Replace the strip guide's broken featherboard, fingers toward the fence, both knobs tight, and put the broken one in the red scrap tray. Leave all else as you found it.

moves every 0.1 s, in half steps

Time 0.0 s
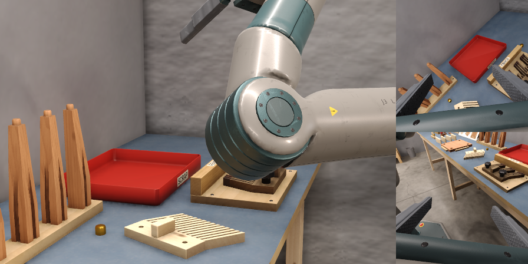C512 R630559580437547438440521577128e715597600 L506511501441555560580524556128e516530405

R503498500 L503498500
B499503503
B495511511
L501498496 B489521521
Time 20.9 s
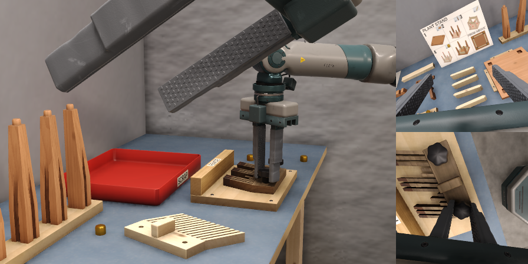C512 R536586542500600500566500425032e620525557 L484511348420555525544524586128e539530268

R503498500500406500500
R503498500500368500500
R504498498500352500500e496502499
R504498498500348500500
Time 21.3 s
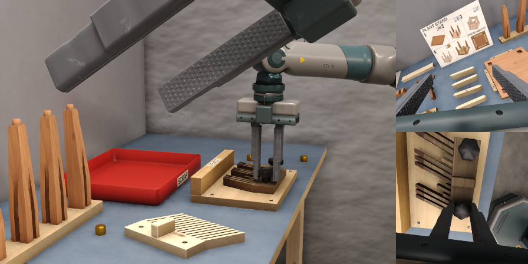C512 R536586542500600500597500474032e620526557 L484511348420555525544524586128e539530268

R504498498500346500500
R507498498500346500500
R507498498500344500500
R507498498500344500500
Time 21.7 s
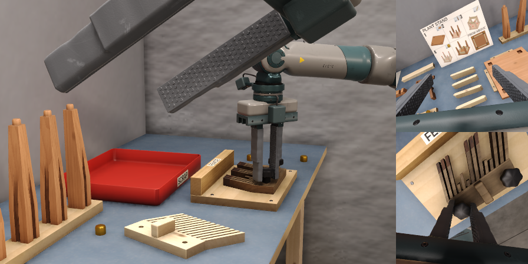C512 R536586542499600500583501555032e620527557 L484511348420555525544524586128e539530268

R507498498500344500500e496502499
R508498500500346500500
R508498500500346500500
R510498501501346499500
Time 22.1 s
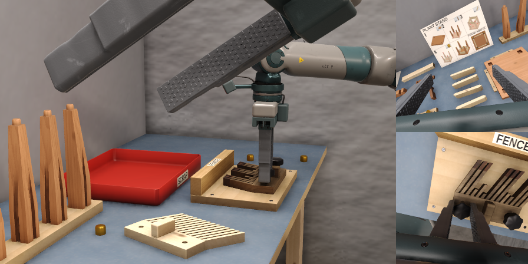C512 R536586541500600500513500599032e620527557 L484511348420555525544524586128e539530268

R510498501501344499500
R510498501501344499500
R509498503501346499500
R510498504501346499500
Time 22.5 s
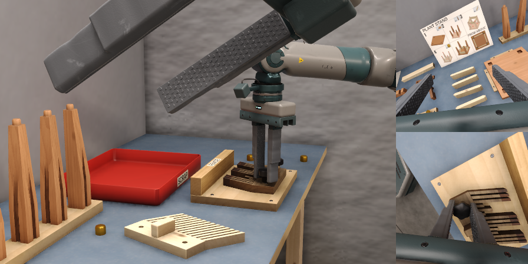C512 R536586541500600500433500575032e619528557 L484511348420555525544524586128e539530268

R509498505500346500500e499494499
R509498505500346500500e500496500
R509498505500346500500
R507498507500346500500
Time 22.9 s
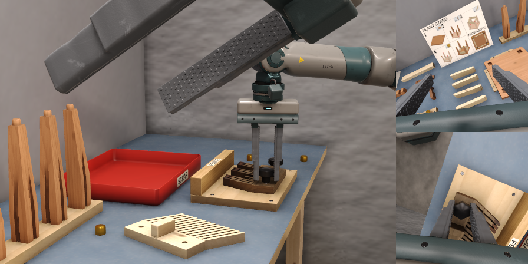C512 R536586541500600500400500499032e619527557 L484511348420555525544524586128e539530268

R506498505501346501500
R506498505501346501500
R506498505501346501500
R504498504500348500500
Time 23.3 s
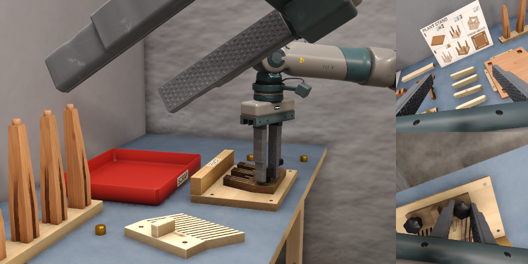C512 R536586541500600500435500424032e620528557 L484511348420555525544524586128e539530268

R504498504500384500500
R504498504500430500512
hold
R503498503
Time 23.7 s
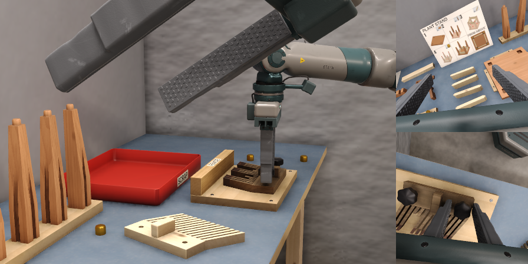C512 R537586541500600500480500402044e620528557 L484511348420555525544524586128e539530268

hold
hold
hold
hold
R503498500501546501500
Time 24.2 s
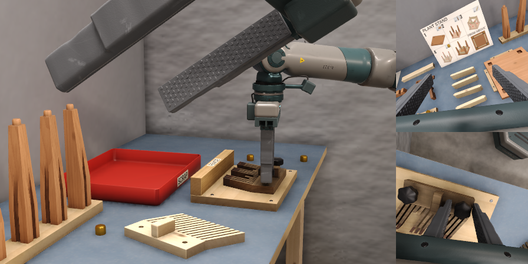C512 R536586541500600500480500402044e620528557 L484511348420555525544524586128e539530268

R503498500501594501500e499492499
R503498500501632501500
R503498500499648501500
R503498500499652501500
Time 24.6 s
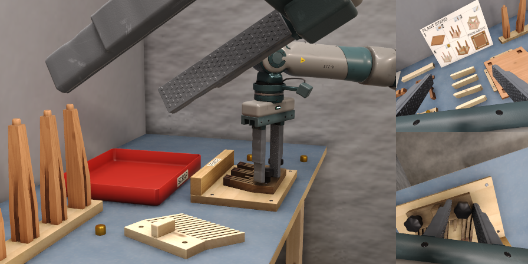C512 R537586541500600501422500437044e620527557 L484511348420555525544524586128e539530268

R501498501499654501500
R501498501500654500500
R503500500500654500500
R503500500500652500500
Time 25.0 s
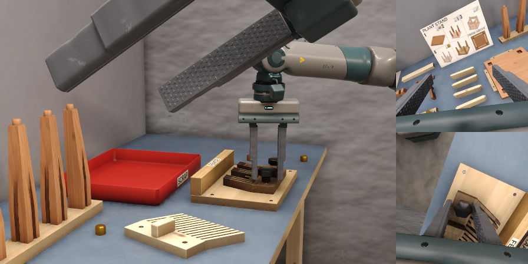C512 R536586541500600500402500518044e619527557 L484511348420555525544524586128e539530268

R503500500500652500500
R503498500500654500500e499492499
R503498500500654500500
R503498500501654501500
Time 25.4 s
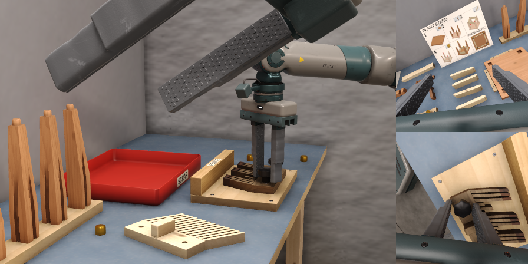C512 R537586541501600500448500586044e619527557 L484511348420555525544524586128e539530268

R503498500501654501500
R503498500501654501500
R501498501500654500500
R501498501499654501500
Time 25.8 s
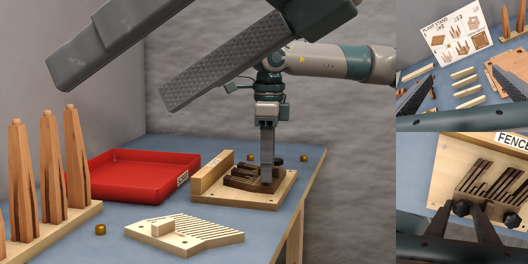C512 R537586541501600500531500595044e620526557 L484511348420555525544524586128e539530268

R501500501500652500500
R503500500500652500500
R503498500500654500500
R503498500500654500500e500494500
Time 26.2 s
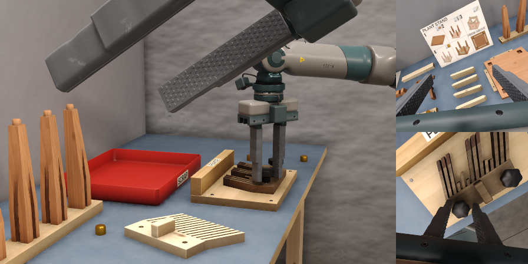C512 R536586541500600499592500539044e620527557 L484511348420555525544524586128e539530268

R503498500500654500500
R503498500500654500500
R503500500500654500500
R501500501500650500500
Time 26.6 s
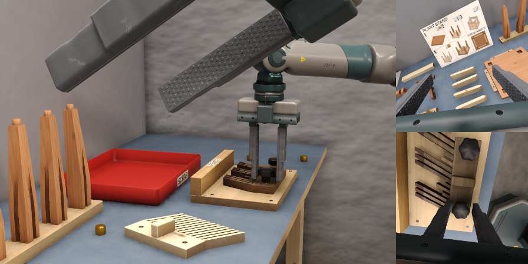C512 R537586541500600500590500457044e620526557 L484511348420555525544524586128e539530268

R501498501500614500500
R501498501500568500460
R503498500500530500460
R503498500500510500460
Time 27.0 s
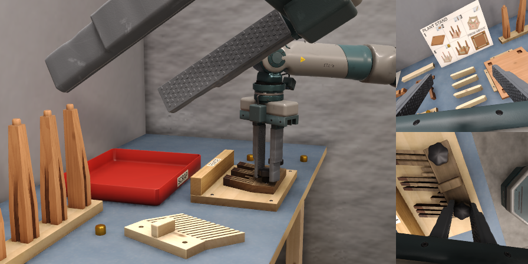C512 R536586542500600500566500425032e620526557 L484511348420555525544524586128e539530268

R503498500500502500490
R503498500500500500490
R503498500500500500490
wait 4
R503498500500452500500
R503498500500406500500e494496497
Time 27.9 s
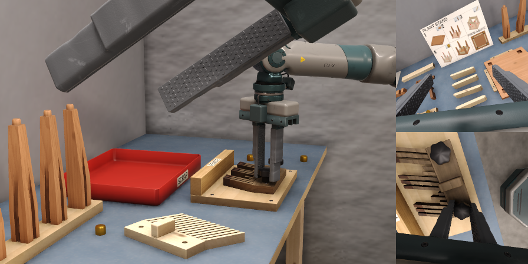C512 R536586542500600500574500433032e620526557 L484511348420555525544524586128e539530268

R503498500500368500500
R504498498500354500500
R504498498500348500500
R506498497500346500500
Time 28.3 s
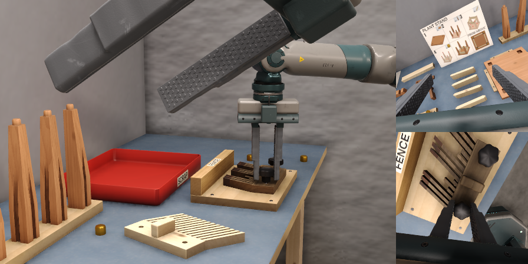C512 R536586542500600500600500505032e620526557 L484511348420555525544524586128e539530268

R506498497500344500500
R507498498500344500500
R507498498500346500500
R508498497500346500500e496500499
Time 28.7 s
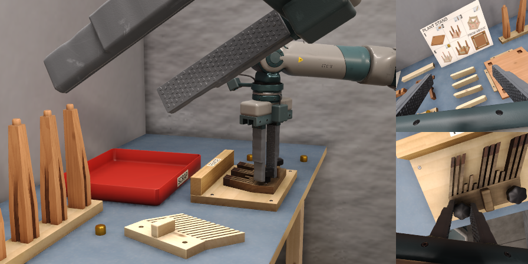C512 R536586542500600500561500579032e619527557 L484511348420555525544524586128e539530268

R510498498500346500500e500500500
R508498500500346500500
R510498501500346500500
R510498501500346500500
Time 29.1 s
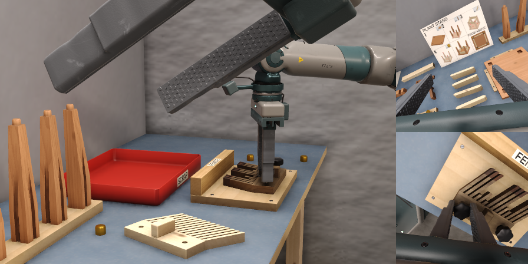C512 R535586541500600500481500598032e619527557 L484511348420555525544524587128e539530268

R510498501500346500500
R510498504500346500500
R510498504501346499500
R509498505501346499500
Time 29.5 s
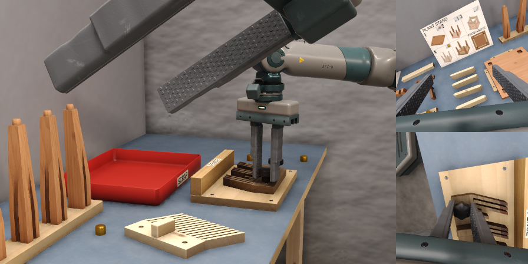C512 R536586541500600500413500550032e619528557 L484511348420555525544524586128e539530268

R509498505501346499500e499494499
R509498505501346499500
R507498507501346499500
R507498507501346499500
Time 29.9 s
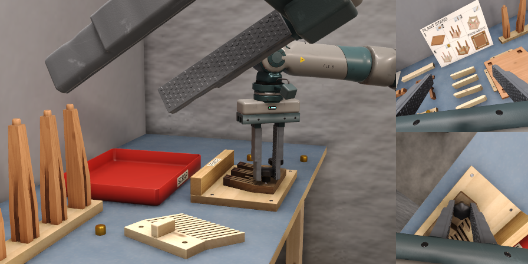C512 R536586541500600500405500467032e620527557 L484511348420555525544524586128e539530268

R506498505500346500500
R504498507500346500500
R503498506501350501500
R503498506501384501500
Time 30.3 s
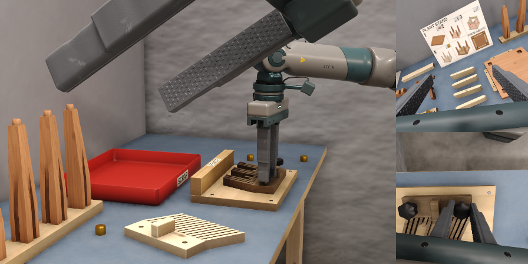C512 R536586541500600500461500408032e620528557 L484511348420555525544524586128e539530268

R503498506501430501512
hold
R503498503500490500500
R503498500
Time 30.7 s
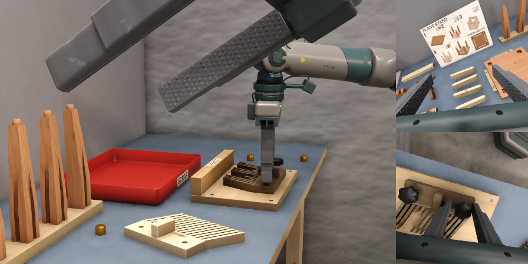C512 R537586542500600500481500402044e620528557 L484511348420555525544524586128e539530268

hold
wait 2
R503498500500548500500
R503498500500594500500e496496499
R501498499500632500500
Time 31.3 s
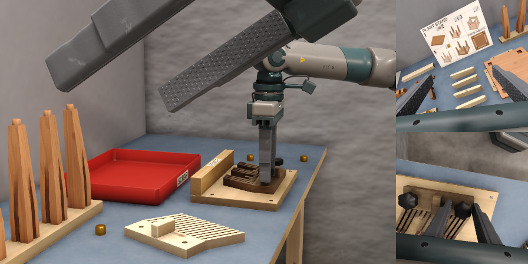C512 R537586542500600500462500407044e620528557 L484511348420555525544524586128e539530268

R501498499500646500500
R503500500500652500500
R501500501500652500500
R501498501500652500500e499496499
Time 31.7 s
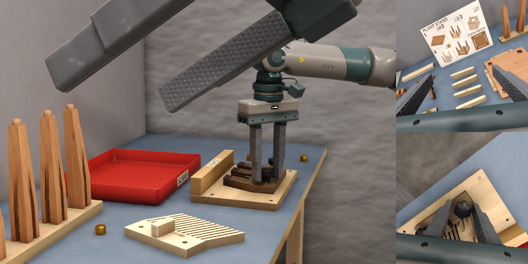C512 R536586541500600500406500465044e619528557 L484511348420555525544524586128e539530268

R503498500501652501500
R503496500501654501500
R503498500500654500500
R503498500500654500500
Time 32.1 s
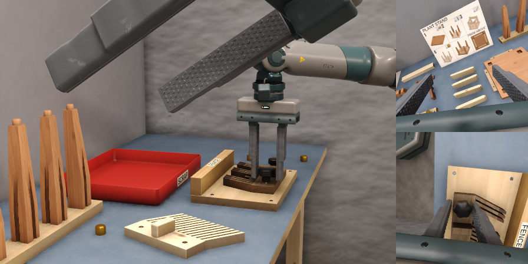C512 R536585541500600500412500547044e619527557 L484511348420555525544524586128e539530268

R503500500500652500500e499496499
R503500500500652500500
R503498500500652500500
R500496500501654501500
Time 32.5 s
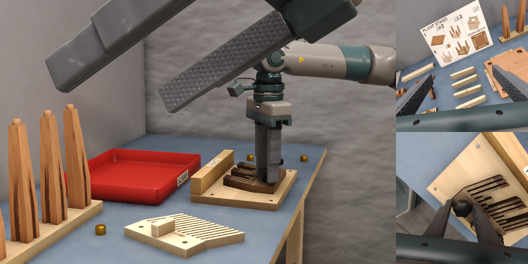C512 R537586541501600500477500597044e619527557 L484511348420555525544524586128e539530268

R500498500501654501500
R500498500501652501500
R503498500499652501500
R503498500499652501500e500494500
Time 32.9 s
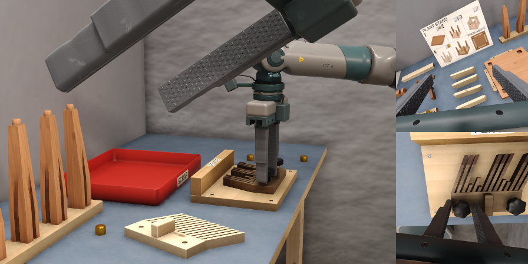C512 R536586541500600500558500582044e619527557 L484511348420555525544524586128e539530268

R503498500500654500500
R503498500500654500500
R503500500500652500500
R503500500500648500500
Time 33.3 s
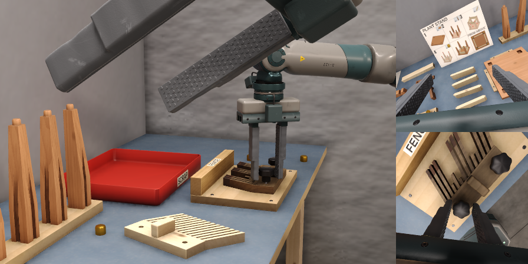C512 R536586541500600500599500510044e620526557 L484511348420555525544524586128e539530268

R501500501500610500500
R501498501500564500460
R503498500500526500460
R504498498500508500490
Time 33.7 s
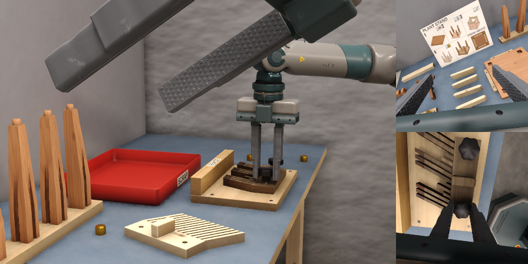C512 R536586541499600500593500463032e620526557 L484511348420555525544524586128e539530268

R503498500500502500490
R503498500500500500490
hold
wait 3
R504498498500452500500
